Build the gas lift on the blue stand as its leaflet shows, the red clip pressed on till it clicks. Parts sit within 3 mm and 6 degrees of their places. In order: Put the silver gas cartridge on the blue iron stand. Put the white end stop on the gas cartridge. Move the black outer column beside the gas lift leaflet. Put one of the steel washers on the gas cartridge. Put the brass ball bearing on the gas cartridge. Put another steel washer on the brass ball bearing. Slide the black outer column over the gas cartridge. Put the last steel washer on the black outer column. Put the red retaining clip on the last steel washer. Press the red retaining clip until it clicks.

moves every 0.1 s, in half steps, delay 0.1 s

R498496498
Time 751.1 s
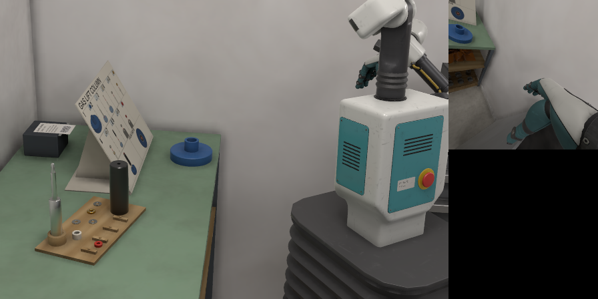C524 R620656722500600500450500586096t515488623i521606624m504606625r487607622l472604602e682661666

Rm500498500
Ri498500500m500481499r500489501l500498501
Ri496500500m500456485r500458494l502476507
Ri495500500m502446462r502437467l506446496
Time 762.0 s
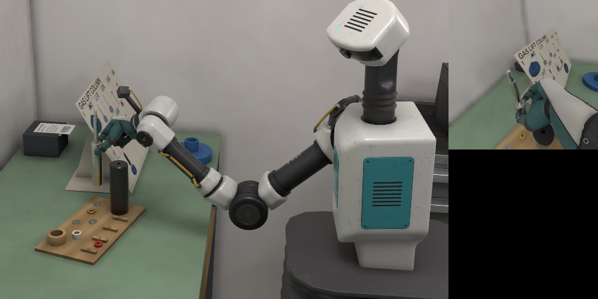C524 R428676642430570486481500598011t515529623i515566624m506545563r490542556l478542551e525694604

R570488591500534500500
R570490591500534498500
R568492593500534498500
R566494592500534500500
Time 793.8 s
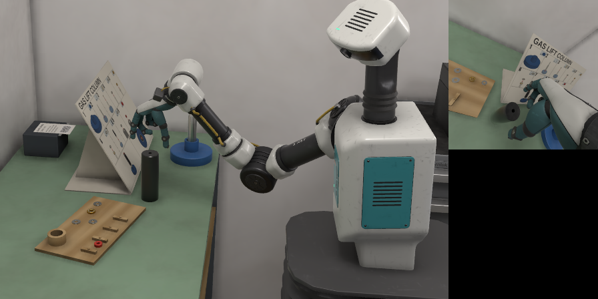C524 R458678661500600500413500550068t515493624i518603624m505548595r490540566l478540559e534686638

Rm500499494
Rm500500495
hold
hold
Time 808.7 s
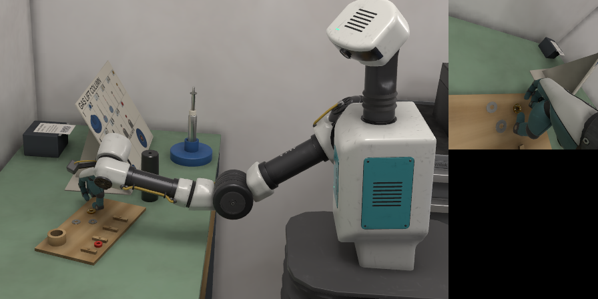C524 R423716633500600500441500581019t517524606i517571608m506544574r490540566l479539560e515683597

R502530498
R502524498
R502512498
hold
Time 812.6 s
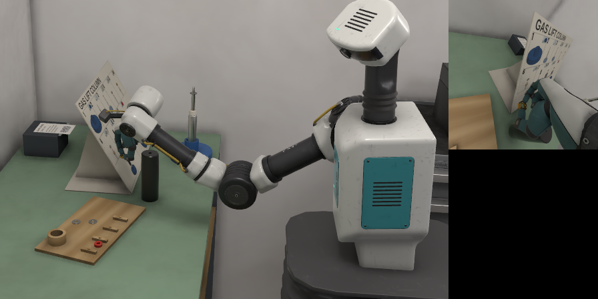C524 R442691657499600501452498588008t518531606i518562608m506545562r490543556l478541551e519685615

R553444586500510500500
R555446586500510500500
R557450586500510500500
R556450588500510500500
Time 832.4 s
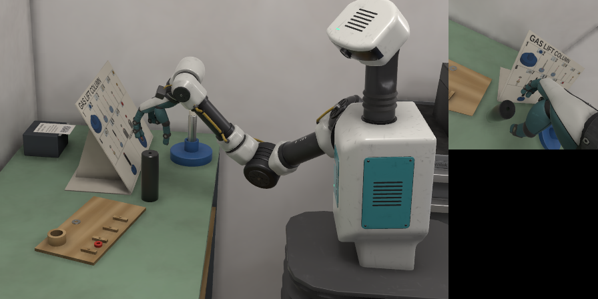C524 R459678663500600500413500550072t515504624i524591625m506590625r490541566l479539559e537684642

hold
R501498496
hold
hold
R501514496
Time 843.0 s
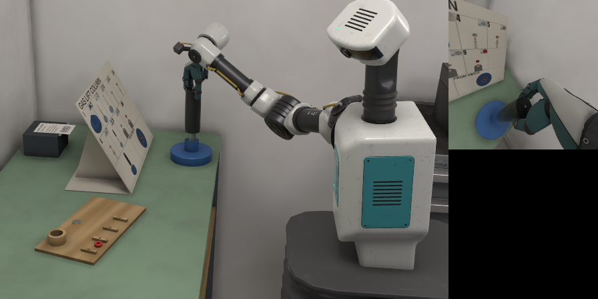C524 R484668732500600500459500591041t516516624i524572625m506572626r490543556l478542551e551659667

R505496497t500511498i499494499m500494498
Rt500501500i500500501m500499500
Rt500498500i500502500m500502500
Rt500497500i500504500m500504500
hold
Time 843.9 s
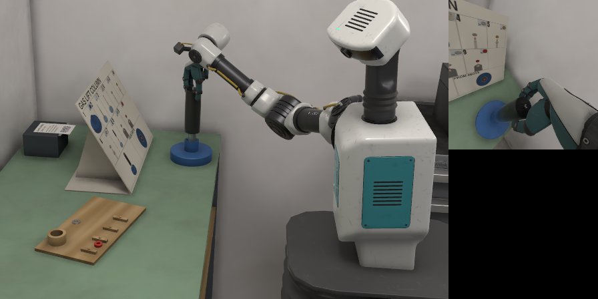C524 R485668732500600500459500591050t516512624i524577626m506577626r490542557l478541551e551659667

R502472498i500513500m500513500r500499505l500499503
R503454496r500499505l500500502
R503440496r500501503
R503442496r500500502l500500502
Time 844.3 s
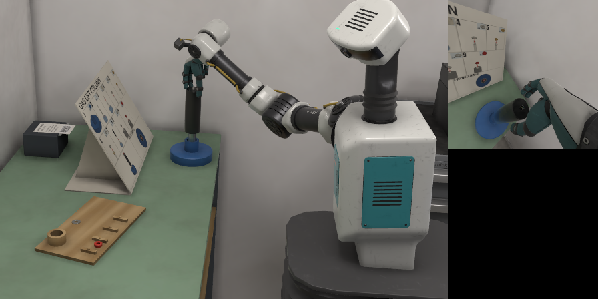C524 R485663732500600500459500591070t515504625i524590626m506590626r490540564l478540556e548658667

R501450496
R503468496l500500502
R503482496l501499502
Rr500500501
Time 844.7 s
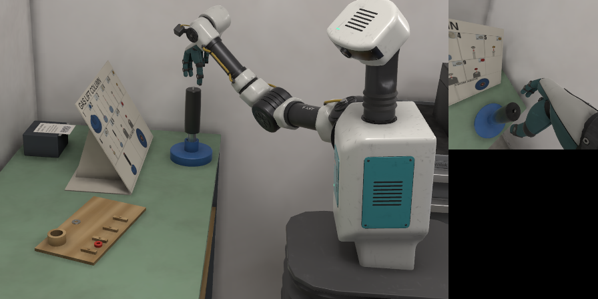C524 R484654732500600500459500591072t515503624i524591626m506591626r490540565l478540558e542653665

hold
hold
Rt500499500m500499499
Rt501496500i498505500m499485496
Rt501491500i495510500m498465482
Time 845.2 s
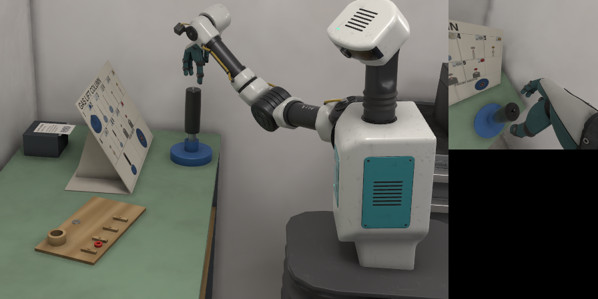C524 R485654732500600500459500591072t515503624i524591626m506589625r490540566l479539560e541653664

Rt500487499i493513498m499460464
Rt500489499i494509498m501472456
hold
hold
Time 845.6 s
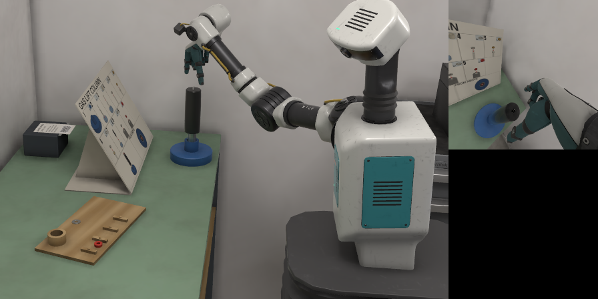C524 R485654732500600500459500591071t515489623i516604624m505545582r490540566l479539560e541653664

Rm501499496
hold
hold
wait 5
R493504482t499508502i499492502
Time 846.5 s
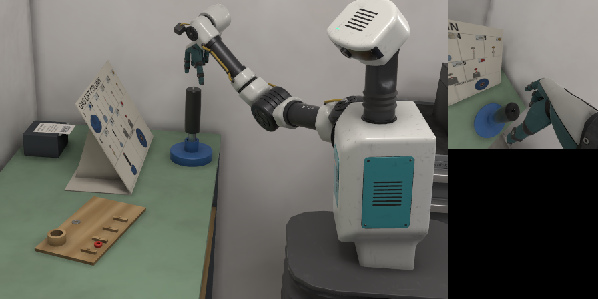C524 R485654732500600500459500591072t515488623i516606624m507544574r490540566l479539560e541653665

R483510462t500516501i499482499
R469522439500500498500t500515499i500484497
R460526423t500510495i500488490
R452534409501500496500t500508490i501488484
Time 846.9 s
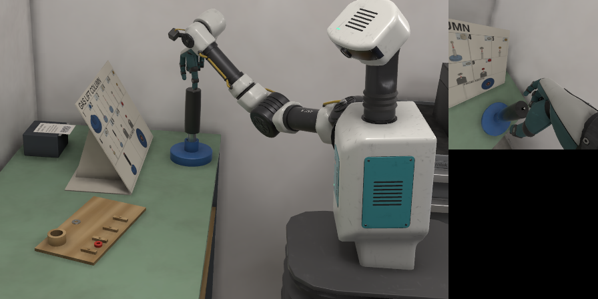C524 R480657724501600500459500591047t515504624i515587622m507544574r490540566l479539560e541657663

R452536401t501511484i501489487
R452538399500498498500t501511487i501490493
R452538399t501512492i500498498
R454538401500498500500t499503500i500499500
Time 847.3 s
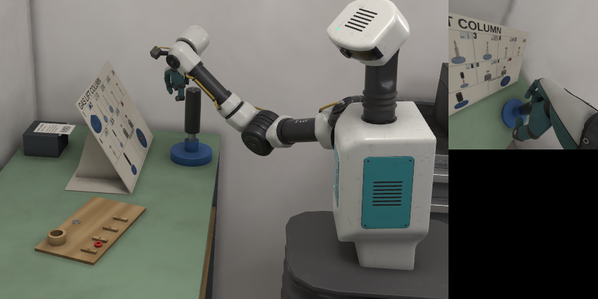C524 R470665705502600501458500591026t516517608i516573608m507544574r490540566l479539560e535667655

R452538399500498500500t500503499i501494499m500500498r500500498l500501499
R454538399500498500500t500502499i500497500m499500500r499500500l500501500
R455538397
R456538400500498500500t500502499i500497499m499500500r500501500
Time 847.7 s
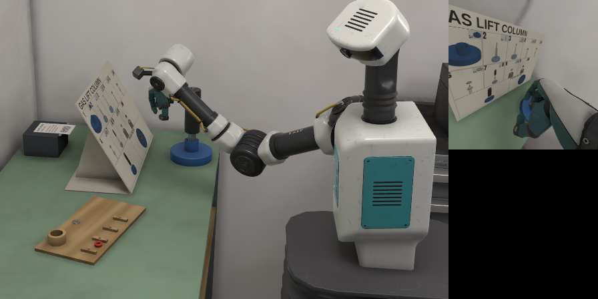C524 R462672688502600501457500591020t516522607i517569607m506544573r490540565l479539559e528676642

R456538400t501501500i500500501m501500500r500501500
R454540401500498500500t500502499i500497499m501500499r500500499l500500499
R454542399t501500500i500502500m500500501r500499500l500499500
R454540401500496502500t500499500i500502500
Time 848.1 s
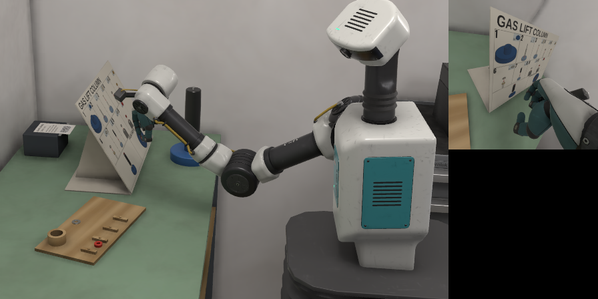C524 R451682666502600501456500590017t517524606i517568607m506543574r490540565l479540559e521682624

R454540403t500499501r500500501
R449544405
R444546410500498500500
R440550413500496500500
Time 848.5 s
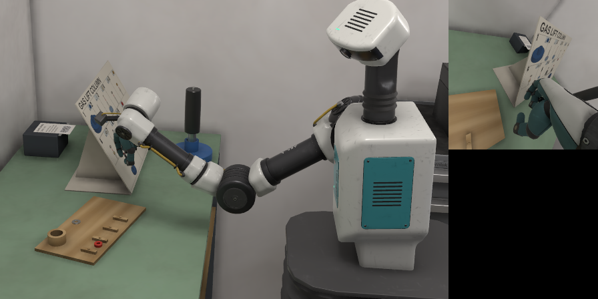C524 R441691647501600501455500589019t517523607i517571607m506543575r490540566l478539559e517685608

R436552420500496502500
R433556424500496502500
R433556426500496502500
R438552431500496502500
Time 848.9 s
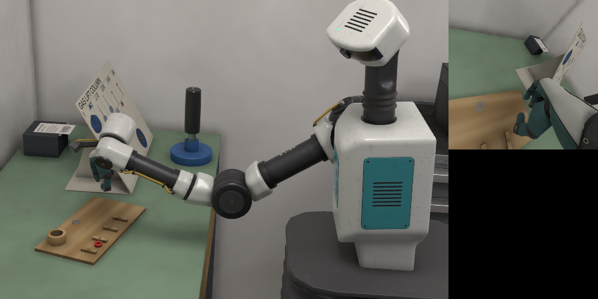C524 R427703632501600501452500588019t517523607i517571607m506543575r490540566l478539559e514682595

R444546440499496504500
R458532455499496504500
R474522468
R487510483
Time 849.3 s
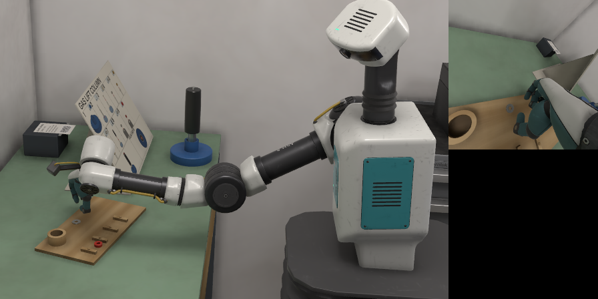C524 R417712621500600501450500587019t517523607i517571607m506543575r490540566l478539559e509675589

hold
hold
hold
R502508498
R502522500498500500500
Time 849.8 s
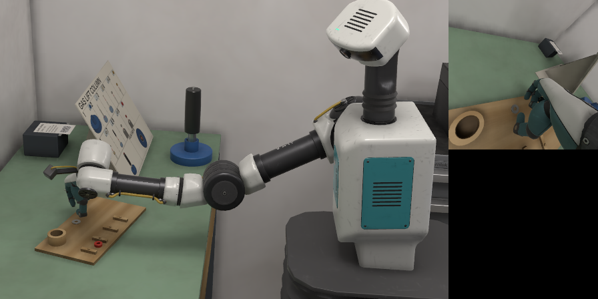C524 R416713620500600500450499587019t517523607i517571607m506543575r490540566l478539559e508673588

R502532500
R502532500
R502528500
R502522498
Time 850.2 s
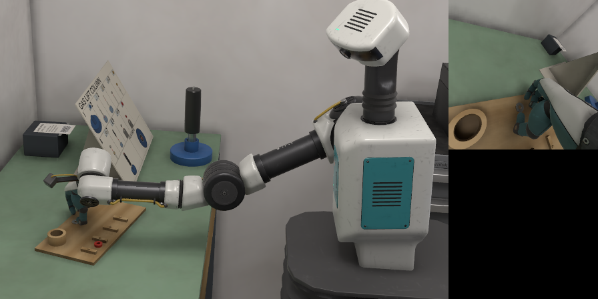C524 R416720620500600499450501587019t517523607i517571607m506543575r490540566l478539559e508673589

R502510498
hold
hold
Rt500505500i500496501
hold
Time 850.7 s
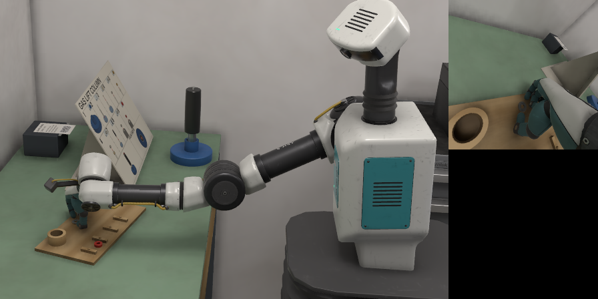C524 R415722620500600500450500587019t517523606i517570607m506543575r490540566l478539559e508673589

Ri500496501
Rt501502500i501495501
hold
Rt500502500i500495500
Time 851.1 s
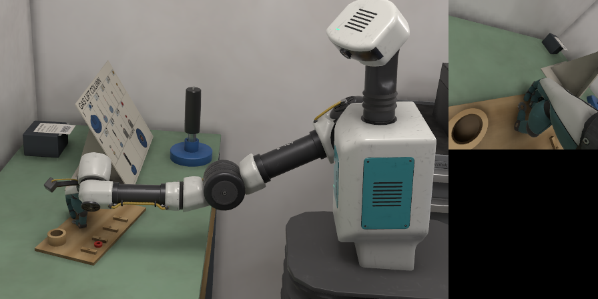C524 R415722620499600500450500587011t517528607i517566608m506543575r490540566l478539559e508673589

Rt500502500i500495500
Rt500503500i500495500
Rt500500499i500499500
R505502497t500501499i500498499m500500499r500500499
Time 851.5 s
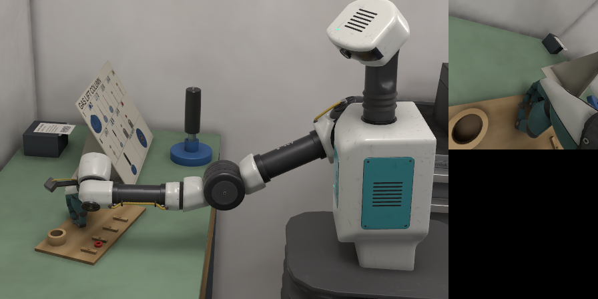C524 R415722620499600500450500587007t517530607i518562608m506543574r490540566l478539559e508673589

Rt501504498i501496498m500500497r500500497l501501498
Rt501505498i501495498
Rm500500497r500500497l501501497
Rt500506497i501493497m500500497r500500497
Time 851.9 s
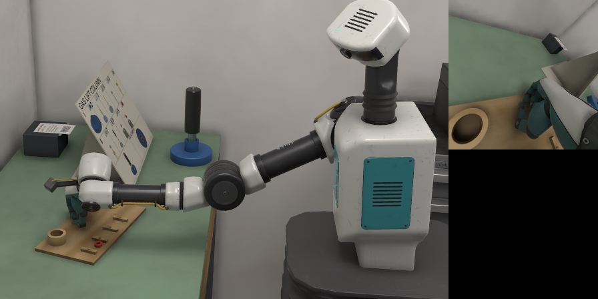C524 R415722620499600500450500587007t518530606i518562607m506543572r490540564l479539558e509673589

Rm500500497r500500497l500500498
Rm500500497r500500497l500500498
hold
Rm500500497r500501497l500501498
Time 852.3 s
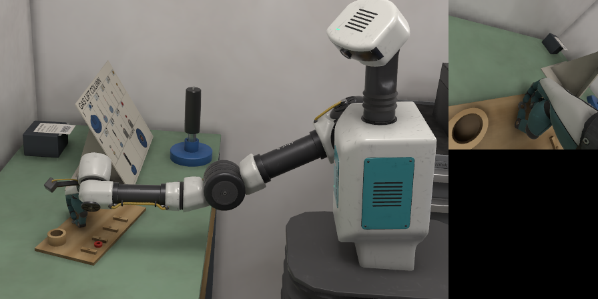C524 R415722620499600500450500587007t518531607i518562608m506543568r490540560l479540555e508673589

R504494499
R504482499m501500497r500501498l500501498
R504468501500498500500
R507460505500496500500m500501498r500501498l500501498
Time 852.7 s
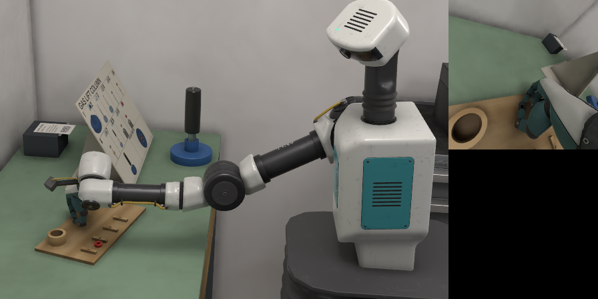C524 R416720620500600499450500587007t518531607i518562608m507543565r490541558l478541552e509674589

R517456516500494500500
R526448534500490498500
R539440550500486498500m500501499r499502499
R549434564500482498500
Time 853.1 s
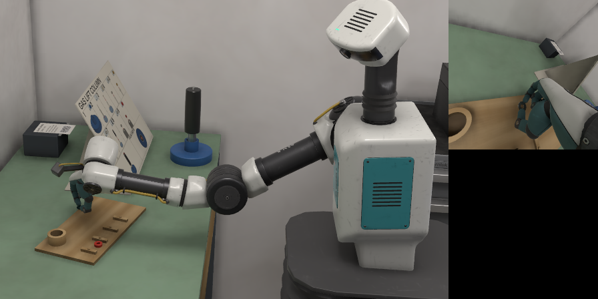C524 R419712625501600500445501584008t518531607i518562608m506544563r490542556l478542551e510677591

R557436574500482498500
R558434579500480500500
R558438579500480500500
R558440581500482498500
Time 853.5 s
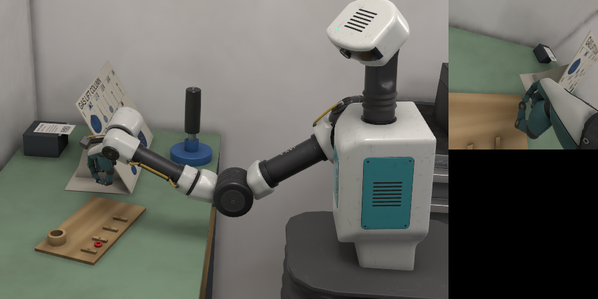C524 R430699640501600500435501576008t518531607i518562608m506545562r490543555l478542551e515684601

R555442582500482498500
R553444586500482498500
R552446590498482498500
R549448591498482498500
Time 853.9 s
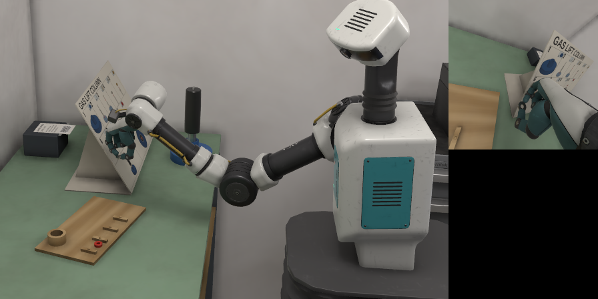C524 R440689657502600500426501567008t518531607i518562608m506545562r490543555l478542551e520685617

R549448593498482498500
R548450591498482498500
R547448593500482498500
R547450593500482500500
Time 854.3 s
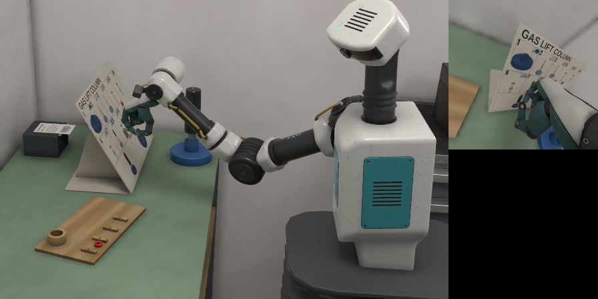C524 R450680676504600499418504557008t518531607i518562608m506545562r490543555l478542551e526679637

R549450591498482500500
R551450592498482500500
R549450591500482500500
R551452592500482500500
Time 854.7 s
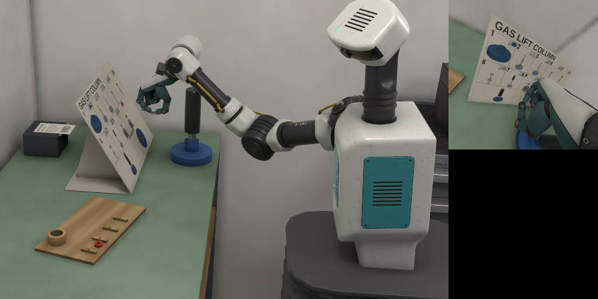C524 R458672692505600499412505548008t518531607i518562608m506545562r490543555l478542551e535669653

R554454590500482502500
R556454590500482502500
R560458591499482504500
R562464590499482504500
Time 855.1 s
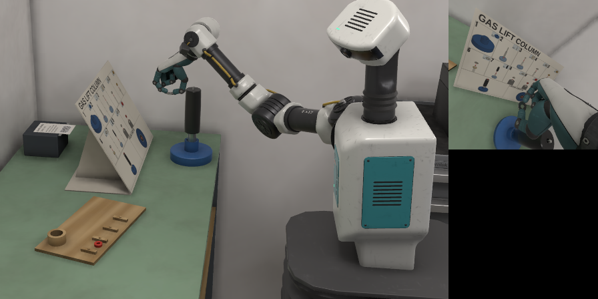C524 R470662713504600499406504534008t518531607i518562608m506545562r490543555l478542551e542657664

R563474586501484504500
R560486577503484505500
R551498561501488504500
R540504545502492502500
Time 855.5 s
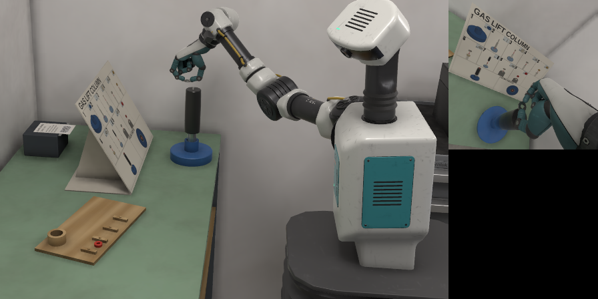C524 R481658730501600499403501523008t518531607i518562608m506545562r490543555l478542551e545646668

R524504523502494502500
R513500507
hold
hold
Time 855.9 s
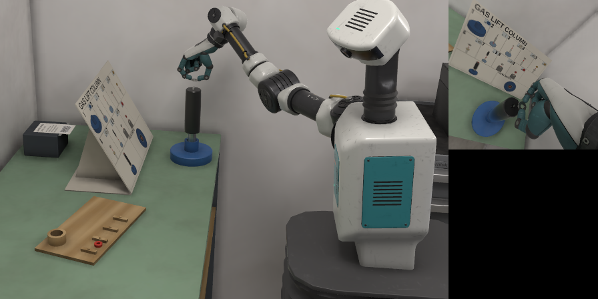C524 R485660735500600499402500520008t518531607i518562608m506545562r490543555l478542551e545641669

hold
R503498494
hold
R504502491
R501508484
R500516480
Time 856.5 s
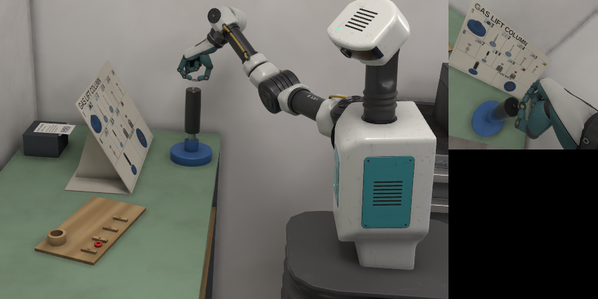C524 R485660735500600500402500520008t518531607i518562608m506545562r490543555l478542551e546642669

R500518482
R502518488
R503516493
R503512494t499504498
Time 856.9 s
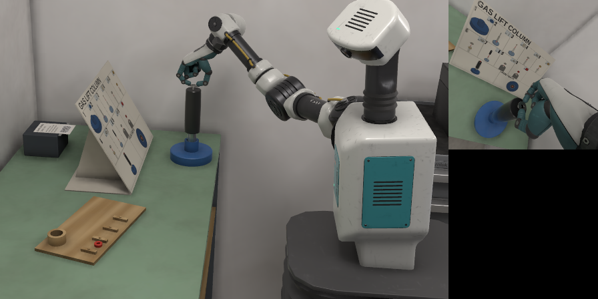C524 R485663733500600500402500520008t518531607i518562608m506545562r490543555l478542551e551647670

hold
hold
Rt499502498i501495498m500500501r500500501
Rm500499502r500499502l501499501
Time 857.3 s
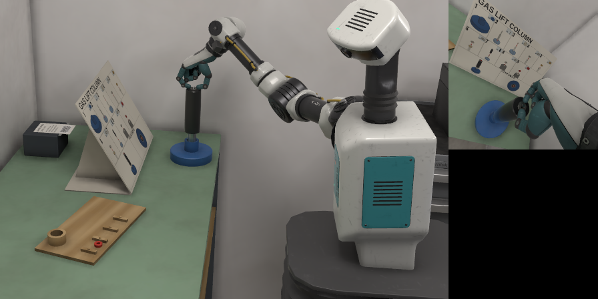C524 R485666732500600500402500520008t517531607i518562608m506545562r490543555l478542551e553648671

Ri501496498m500499503r500499502l501499502
Rt500502499m500499503r500499502l501499502
Rt500501499i500498499m500500501r500500501l500500501
Rt501500500i499500500m500501498r500501499l500501499
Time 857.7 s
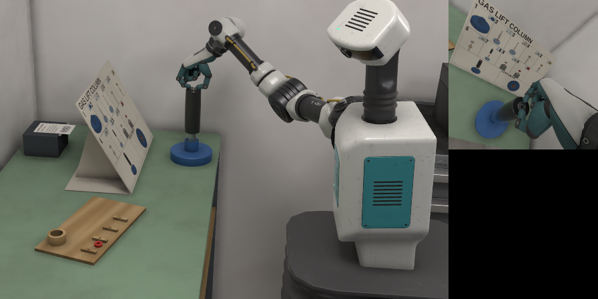C524 R484666732500600500402500520007t517531607i518562608m506544565r490542558l478541552e553648671

Rt500498500i500502500
Rt500496500i500504500
hold
hold
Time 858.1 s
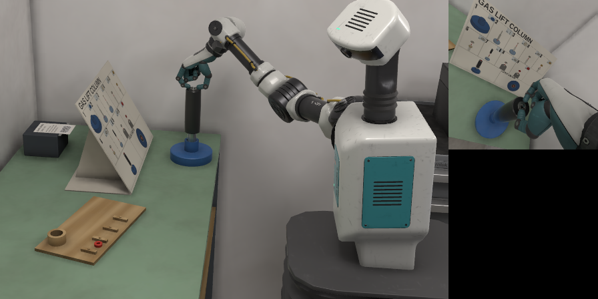C524 R484666732500600500402500520011t518529607i518564608m506545563r490543557l478542552e553648671

hold
hold
R505486497t499496500i499505500m500499504r500498503l500498502
R505468495m500500506r500499503l500499502
R497456483t499498500i499503500m500500506r500497504l501497504
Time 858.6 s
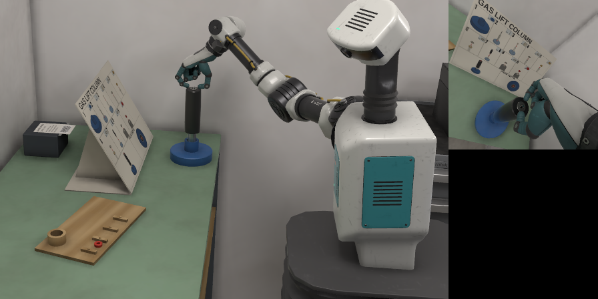C524 R485665733500600500402500520017t517525607i517568608m506544566r490542559l478541553e552648671

R487454463500498498500m500500506r500497504l501499505
R475472438501496496500t500501500m500499505
R462498415501494494500r500500502l500501503
R456522402499492494500r500501502l500500502
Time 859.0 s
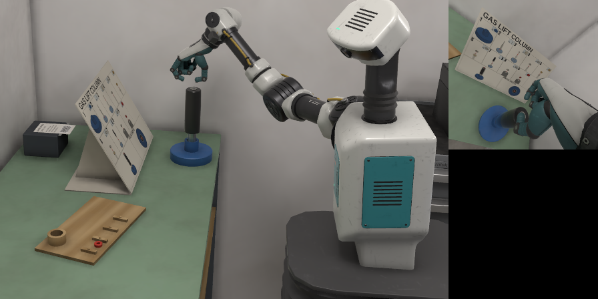C524 R482658727501600500402501519018t517524607i517570608m506544573r490539563l479539557e549647670

R455532395499492496500
R457534396498492498500
R459536396498492498500r500501501
R459538396498492498500
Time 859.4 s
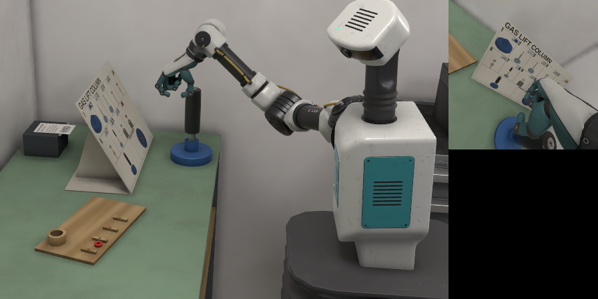C524 R471665705505600500401505513018t517524607i517570608m506544574r490540565l478539559e551657668

R461540397500494498500
R463540397500494500500
R463540397500494500500
R465540397500492500500
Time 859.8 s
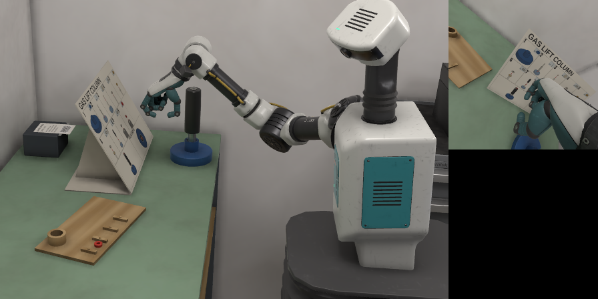C524 R463674684506600501401506509018t517524607i517570608m506544574r490540566l478539559e548667662

R465540395500492502500
R467540396500494502500
R467540396500494502500
R467540396500494502500
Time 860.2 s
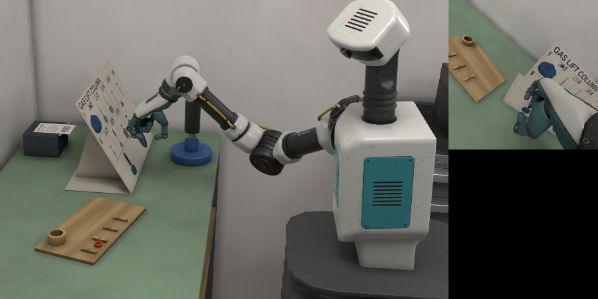C524 R456682664505600501400505504018t517524607i517570608m506544574r490540566l478539559e541679651

R467540396500494502500
R470542394500494502500
R470542394498494502500
R471542397500492502500
